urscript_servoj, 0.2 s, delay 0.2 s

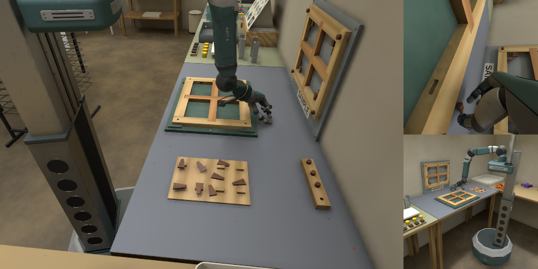R joints -1 91 82 -48 -57, 648 -6 827, 47 -49 -73, 73 69 1, 15, tips 15 25 124, 15 68 125, 6 44 75. Torso joints 898. Base. Camera 255 -753 1366, 14 78 -62, 99 -17 1
servoj([-0.0232, 1.5922, 1.4373, -0.8428, -0.9974])
rq_move(215)
set_thumb([0.015, 0.025, 0.124])
set_index([0.015, 0.068, 0.125])
set_middle([0.006, 0.044, 0.075])
set_torso([0.898])
set_base([0.000, 0.000, 0.0000])

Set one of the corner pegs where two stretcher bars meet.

servoj([-0.0225, 1.6268, 1.3900, -0.8215, -0.9963])
set_index([0.016, 0.068, 0.125])
